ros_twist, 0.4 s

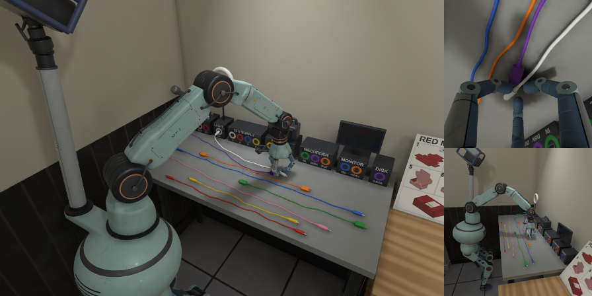R 523 -276 12, -1 -7 -100, 100 2 -1, 21, tips 0 -18 133, 16 9 132, -16 9 133. Base. Camera -436 -607 786, 70 46 -54, 52 -85 -4

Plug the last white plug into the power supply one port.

twist: {linear: {x: 0.001, y: 0.000, z: -0.013}, angular: {x: 0.00, y: 0.00, z: 0.00}}
gripper: {position: 0.020}
thumb: {thumb_x: 0.000, thumb_y: 0.000, thumb_z: 0.000}
index: {index_x: 0.000, index_y: 0.000, index_z: 0.000}
middle: {middle_x: 0.000, middle_y: 0.000, middle_z: 0.000}
cmd_vel: {linear: {x: 0.000, y: 0.000}, angular: {z: 0.000}}
